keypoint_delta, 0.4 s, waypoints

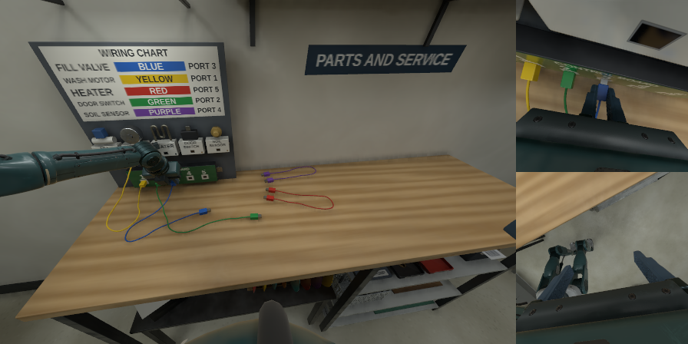R 391 186 127, 0 100 0, 100 0 -7, 110. L -339 434 533, -7 87 48, 99 0 14, 17. Base. Head 4 36. Camera 489, 0 59 81, 100 0 0

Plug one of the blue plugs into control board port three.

R500500500 L497500518485500500518500505 B500500500
